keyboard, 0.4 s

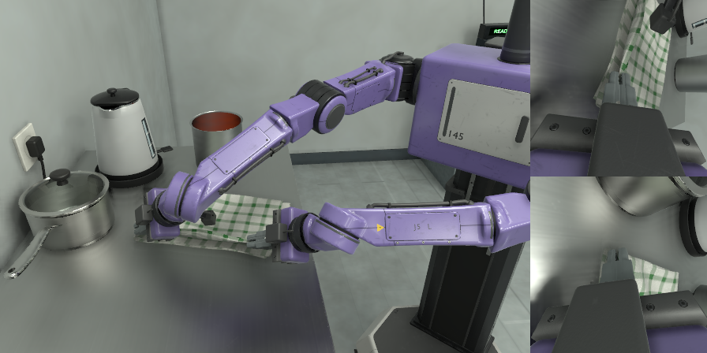R -272 535 709, -61 65 45, -16 -66 74, 2. L -31 532 652, -68 53 50, 4 -66 75, 3. Camera 1478, -1 51 86, 100 2 0

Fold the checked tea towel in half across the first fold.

R> z18 L> a1 z17
